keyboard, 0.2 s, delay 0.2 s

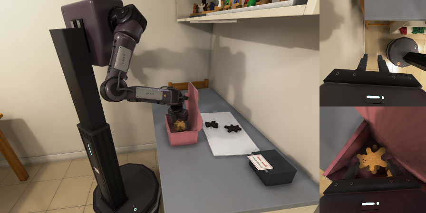R 90 564 844, 15 97 19, 79 0 -61, 85. L -326 422 1404, 30 96 1, 2 0 -100, 30. Base. Camera 607, -3 46 89, 100 6 0

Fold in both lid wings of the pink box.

R> s1 z15
